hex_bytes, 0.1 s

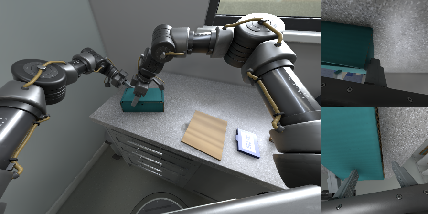R -128 337 415, -48 88 6, 5 9 -99, 76. L -157 369 538, 75 65 -12, 15 0 99, 0. Base. Head -8 44. Camera 424, 0 70 72, 100 0 0

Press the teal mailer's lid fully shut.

80B80B8128008008004FA800800800800800800FCC800800800800800
